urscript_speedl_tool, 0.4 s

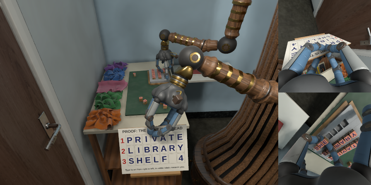R 154 647 1267, 0 100 0, -100 0 0, 19, tips 0 -18 179, 137 0 164, 0 20 178, -138 0 164. L 12 456 432, -50 76 -41, -61 -65 -46, 4, tips 0 12 175, 11 0 175, 0 -12 176, -11 -1 176. Base. Camera 1484, -5 55 83, 100 8 0

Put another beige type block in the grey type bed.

speedl(in_tool([0.000, 0.000, 0.000, 0.00, 0.00, 0.00]), a=5) # right
rq_move(232) # right
set_thumb([0.000, -0.004, 0.003]) # right
set_index([0.000, 0.000, 0.000]) # right
set_middle([0.000, 0.007, 0.003]) # right
set_ring([0.000, 0.000, 0.000]) # right
speedl(in_tool([0.000, 0.000, 0.000, 0.00, 0.00, 0.00]), a=5) # left
rq_move(255) # left
set_thumb([0.000, 0.000, 0.000]) # left
set_index([0.000, 0.000, 0.000]) # left
set_middle([0.000, 0.000, 0.000]) # left
set_ring([0.000, 0.000, 0.000]) # left
set_base([0.000, 0.000, 0.000])
